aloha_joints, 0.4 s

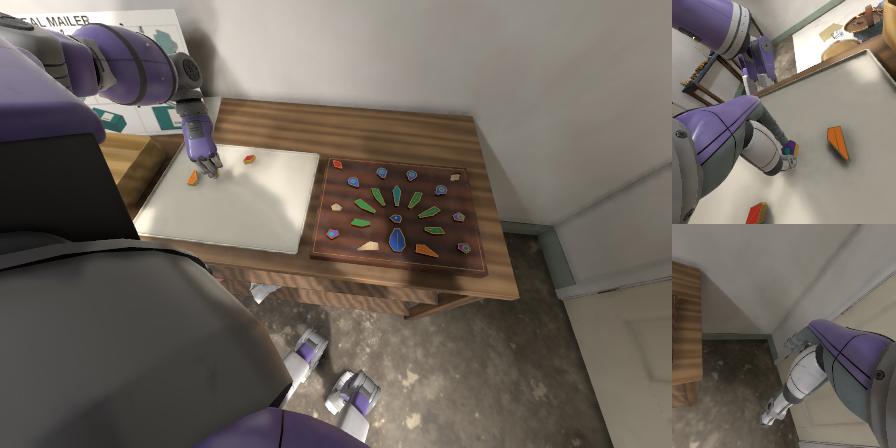R joints 120 93 -67 130 -100 84 -134, 401 -359 342, 1 0 -100, 99 -17 1, 96, tips 15 -12 123, 21 106 124, 4 106 125, -13 107 122. L joints 91 81 -99 59 121 -93 -158, 267 561 44, 0 0 -100, 62 79 0, 8, tips 16 -29 124, 15 -60 125, 7 -44 66, -10 -41 58. Torso joints 433. Base. Head 37 62. Camera 137 39 517, 38 29 -88, 61 -79 0
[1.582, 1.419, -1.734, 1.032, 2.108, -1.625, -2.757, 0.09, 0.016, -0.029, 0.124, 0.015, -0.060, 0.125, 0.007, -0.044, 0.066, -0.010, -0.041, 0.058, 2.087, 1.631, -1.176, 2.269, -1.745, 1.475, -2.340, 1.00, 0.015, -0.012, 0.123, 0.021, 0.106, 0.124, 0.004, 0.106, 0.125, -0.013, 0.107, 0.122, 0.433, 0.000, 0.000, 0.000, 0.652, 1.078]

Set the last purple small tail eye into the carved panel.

[1.609, 1.565, -1.661, 1.364, 2.234, -1.454, -2.262, 0.00, 0.017, -0.047, 0.118, 0.019, -0.043, 0.119, 0.007, -0.045, 0.064, -0.010, -0.041, 0.057, 2.087, 1.631, -1.176, 2.269, -1.745, 1.474, -2.341, 1.00, 0.015, -0.012, 0.123, 0.021, 0.106, 0.124, 0.004, 0.106, 0.125, -0.013, 0.107, 0.122, 0.433, 0.000, 0.000, 0.000, 0.650, 1.077]
